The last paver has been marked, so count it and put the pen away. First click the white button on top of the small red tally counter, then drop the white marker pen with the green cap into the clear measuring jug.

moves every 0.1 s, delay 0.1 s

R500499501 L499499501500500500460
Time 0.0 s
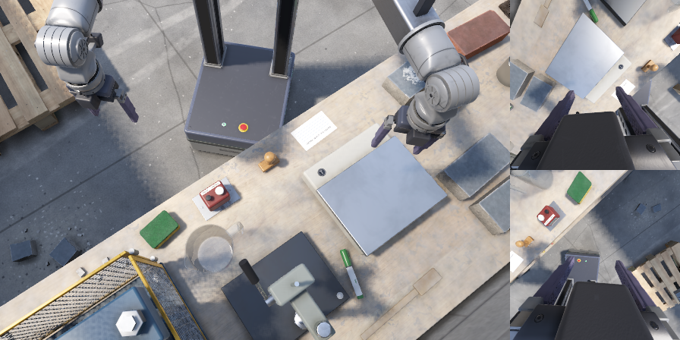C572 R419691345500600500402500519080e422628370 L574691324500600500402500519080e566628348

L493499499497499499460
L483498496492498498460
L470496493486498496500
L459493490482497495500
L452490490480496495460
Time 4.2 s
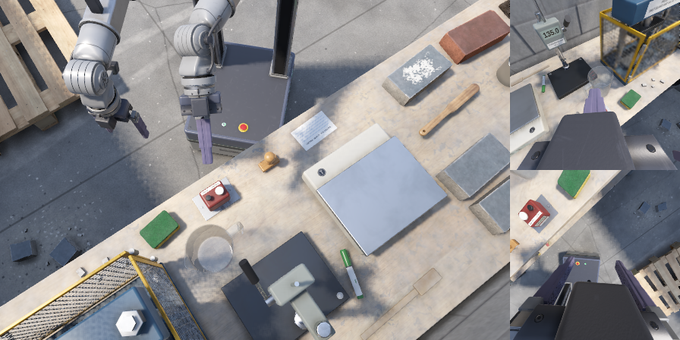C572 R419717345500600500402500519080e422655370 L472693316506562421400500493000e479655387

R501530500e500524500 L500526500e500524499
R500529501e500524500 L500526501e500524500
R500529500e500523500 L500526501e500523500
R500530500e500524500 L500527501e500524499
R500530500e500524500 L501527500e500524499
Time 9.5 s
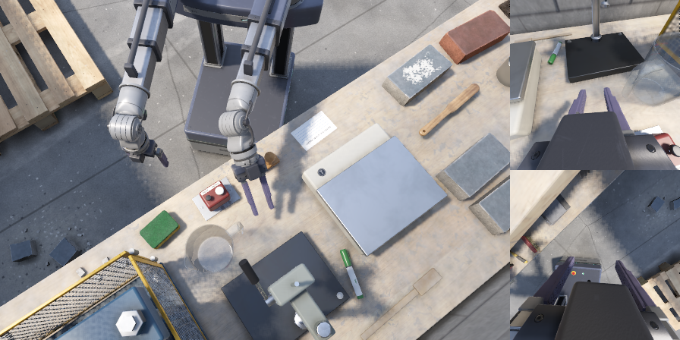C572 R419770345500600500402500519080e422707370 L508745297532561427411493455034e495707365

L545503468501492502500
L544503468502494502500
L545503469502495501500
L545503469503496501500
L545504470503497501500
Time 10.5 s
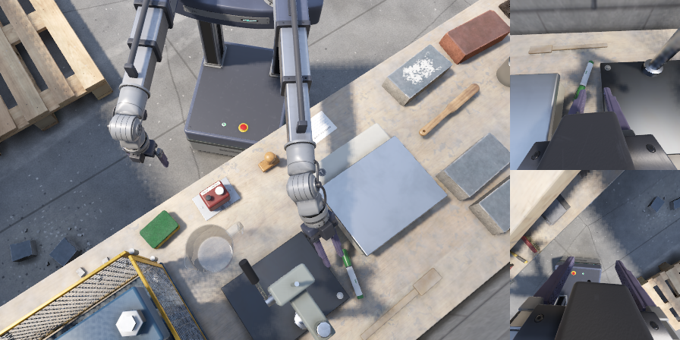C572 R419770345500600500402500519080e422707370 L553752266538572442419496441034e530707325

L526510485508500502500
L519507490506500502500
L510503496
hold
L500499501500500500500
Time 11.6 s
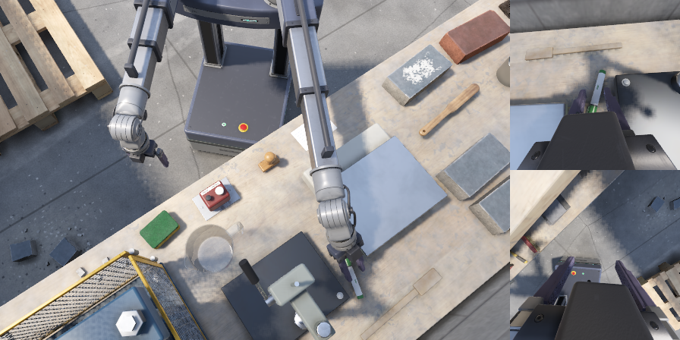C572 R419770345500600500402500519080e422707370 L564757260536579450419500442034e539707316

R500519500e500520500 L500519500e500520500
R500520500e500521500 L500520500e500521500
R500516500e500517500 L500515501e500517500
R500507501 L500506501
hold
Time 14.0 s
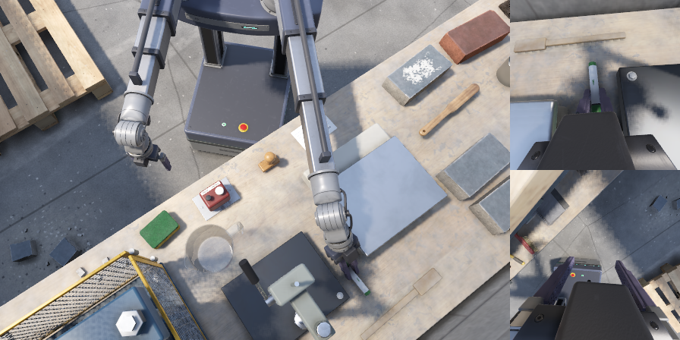C572 R419778345500600500402500519080e422715370 L564765260536579450419500442016e538715316

R500479501e500481500 L500478500e500481500
R500472500e500477500 L500471500e499477502
R500467500e500476500 L500467501e497476504
R500468501e500476500 L499468501e498476504
R500468501e500476500 L499469501e499476502
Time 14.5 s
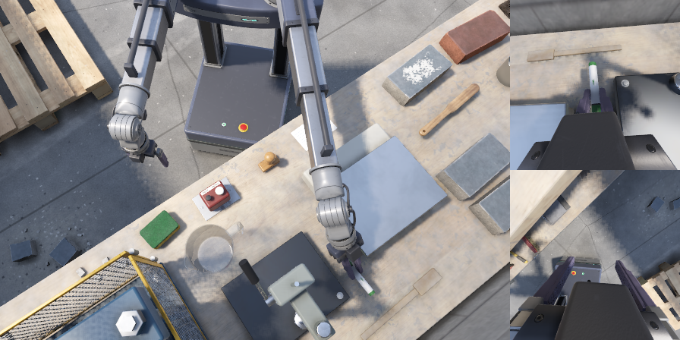C572 R419767345500600500402500519080e422704370 L563753260537578449419500442016e538704317

R500468501e500476500 L500471501e500476500
R500468500e500476500 L500471501e500476500
R500468501e500476500 L500471501e500476500
R500470501e500476500 L500473501e500476499
R499475501e500476500 L500477501e502476497
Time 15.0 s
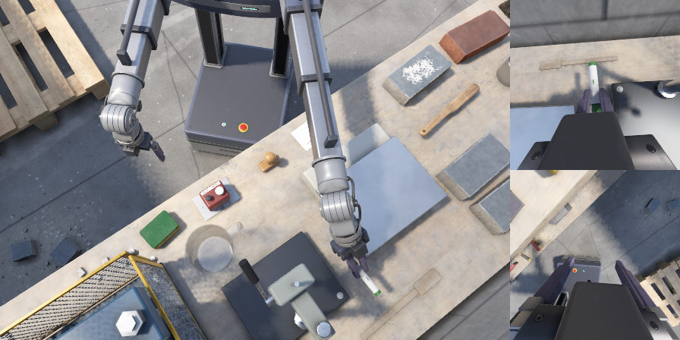C572 R419755345500600500402500519080e422694370 L564742260536578449419500442016e538694317

R499483500e500484500 L500485500e502484497
hold
hold
R500500501 L500499501
hold
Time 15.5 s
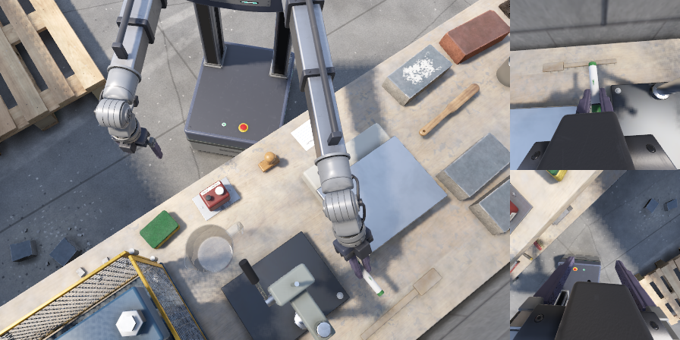C572 R419750345500600500402500519080e422687370 L564737260536579450419500442016e538687316

hold
L489498502496499506500
L477498505492499514500
L464498509489499523500
L456496511488498529500
L451494513490497533500
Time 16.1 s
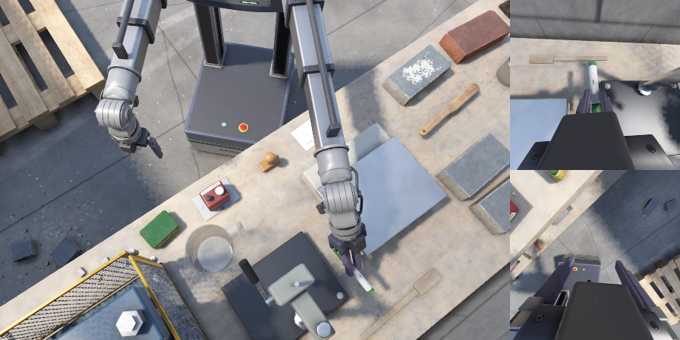C572 R419750345500600500402500519080e422687370 L553737262519579442423475442016e539687325

L449492515493497534500
L449491518497497535500
L447489519501498536500
L447488520504499536500
L446485520507500535500
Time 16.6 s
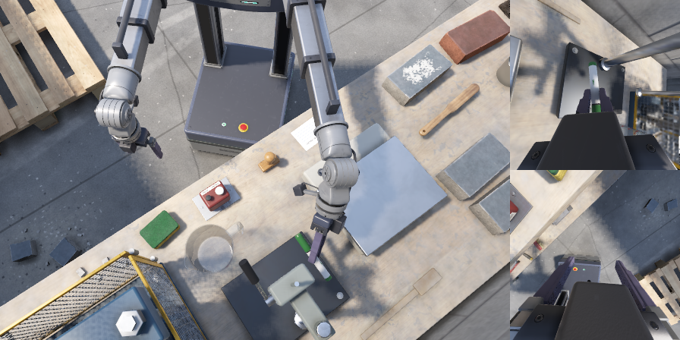C572 R419750345500600500402500519080e422687370 L528733270476573436455434440016e539687335

L443479519507501535500
L442473515507503534500
L443468510505504532500
L445466506505505529500
L445468506508505527500
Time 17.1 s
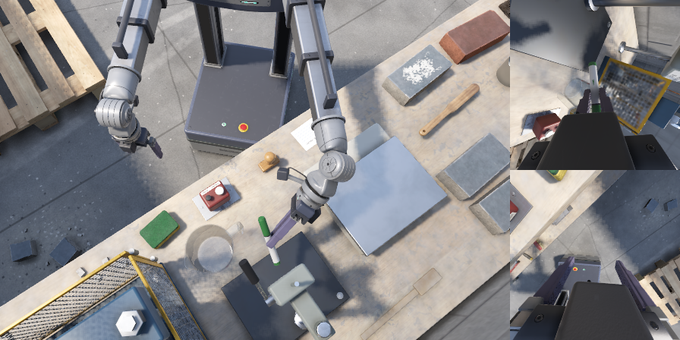C572 R419750345500600500402500519080e422687370 L500722278437555446494426432016e536687336

L443473508513506525500
L448481509516507520500
L455488510517507515500
L467494509515505509500
L476497508512504506500
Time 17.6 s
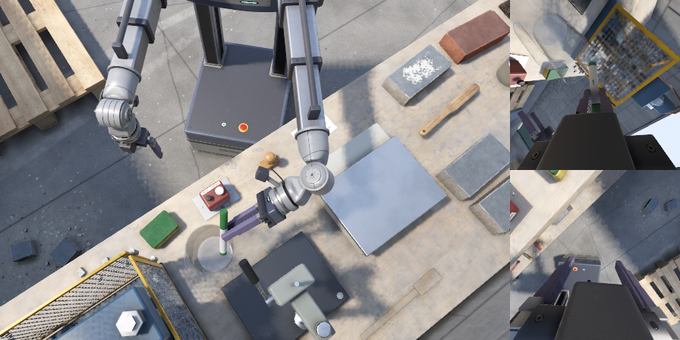C572 R419750345500600500402500519080e422687370 L475713282415540465510446416016e526687329

L487498505507502503500
hold
hold
hold
hold
L499504497504498499500
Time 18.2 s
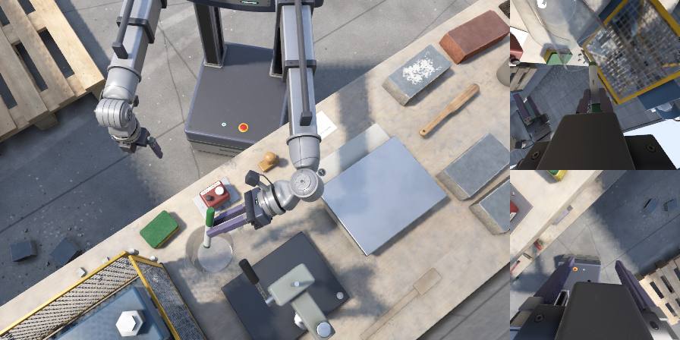C572 R419750345500600500402500519080e422687370 L470712283413539470510454412016e524687327

L497509494509496498500
L495514491514495497500
L494516491516494496500
L494518490517492495500
L495518490517492495500
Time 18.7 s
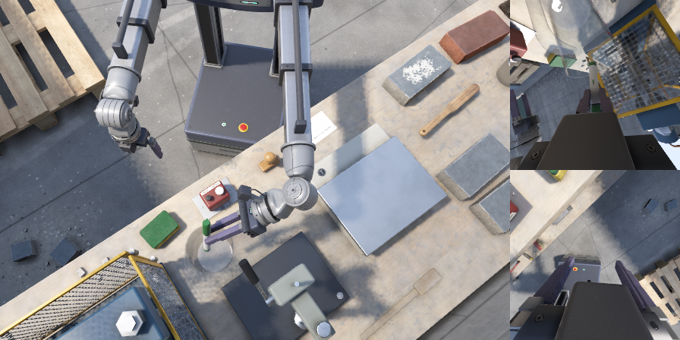C572 R419750345500600500402500519080e422687370 L468719279418551472516474405016e519687321

L497520491517494493500
L498522492516497491500
L500521496513500490500
L502519499510502490500
L504515502507503491500
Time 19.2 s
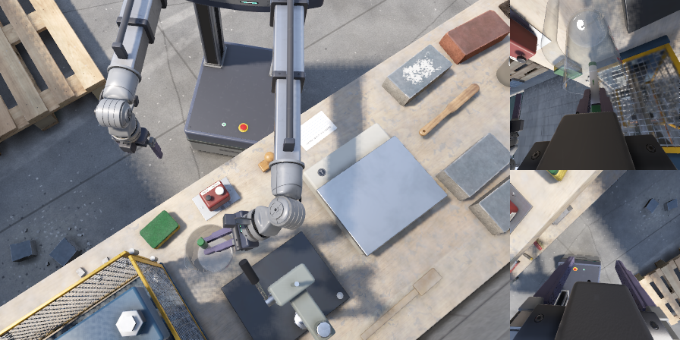C572 R419750345500600500402500519080e422687370 L467730275428568483519496402016e513687311

L503511502506504493500
L502506502503502496500
L500501501501501498500
hold
hold
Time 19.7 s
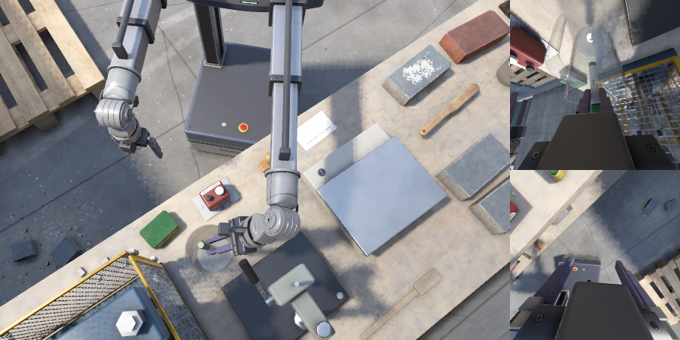C572 R419750345500600500402500519080e422687370 L468733276433573489515500401016e511687308

hold
L500499501500500500520
hold
hold
hold
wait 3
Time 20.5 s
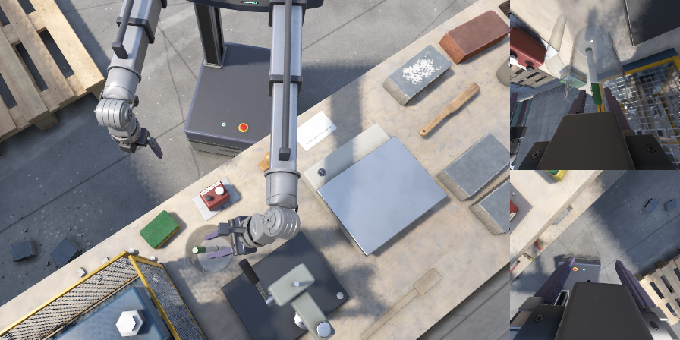C572 R419750345500600500402500519080e422687370 L468734276433573489515500401036e511687308

hold
L499495500500499502500
L498490500499497505500
L497484501498495509540
L495478502498493513540
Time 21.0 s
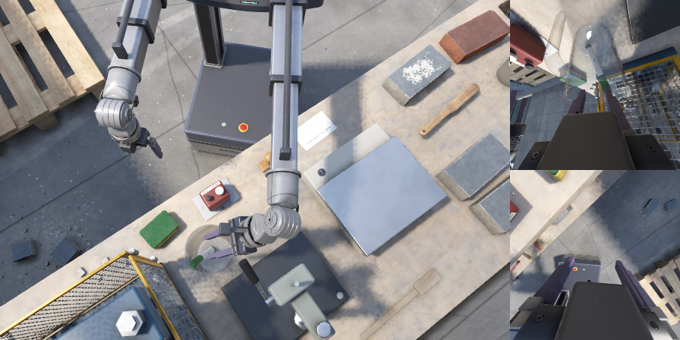C572 R419750345500600500402500519080e422687370 L467731276430570487518500402036e513687310

L493474507498492515540
L492471514498492516540
L490472525498494515534
L488477537498498512500
L486481545497500509500
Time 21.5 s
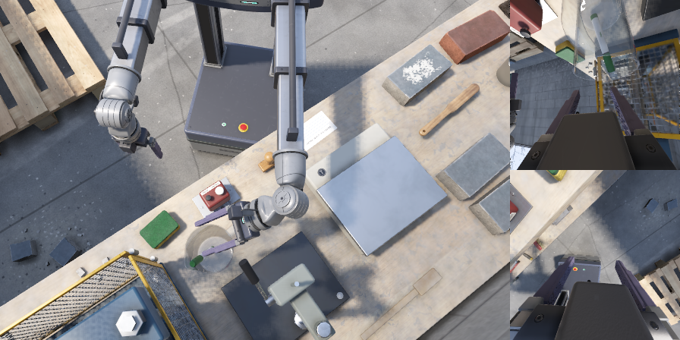C572 R419750345500600500402500519080e422687370 L464719282417551476529503404069e516687325

L485484549497501507500
L487487545498501506500
L490490536498501504500
L493492524499501503500
hold
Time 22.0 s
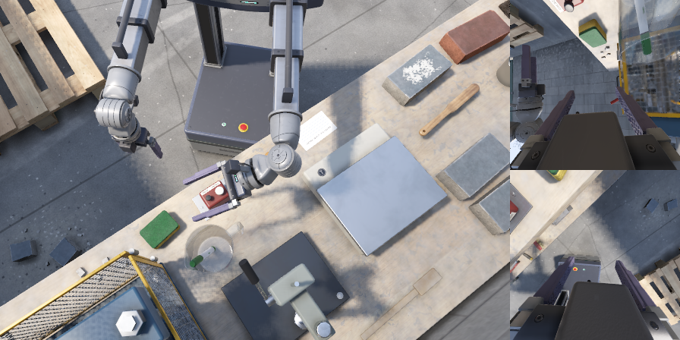C572 R419750345500600500402500519080e422687370 L458713303412541476528502404080e514687345

L499498503
hold
hold
hold
hold
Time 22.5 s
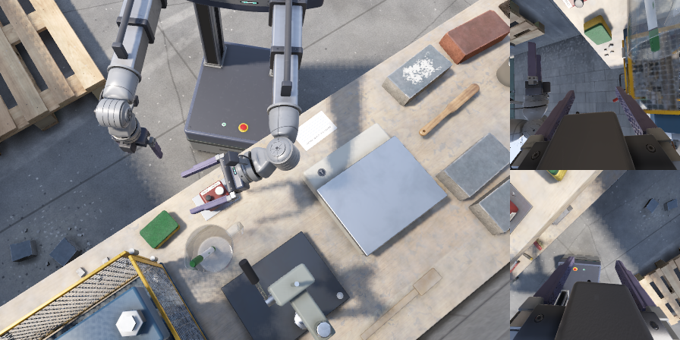C572 R419750345500600500402500519080e422687370 L457713305412540476527503404080e514687345

hold
hold
hold
hold
hold
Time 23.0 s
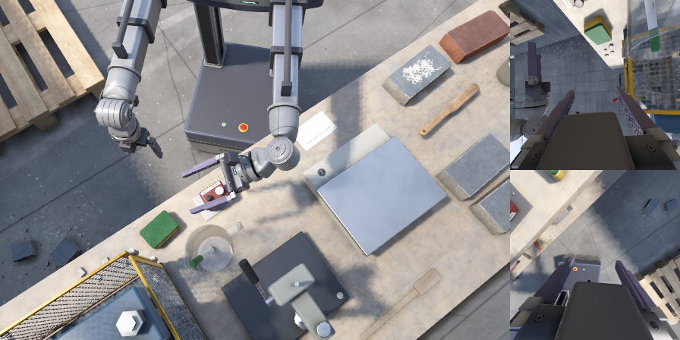C572 R419750345500600500402500519080e422687370 L457713305412540476527503404080e514687345

done
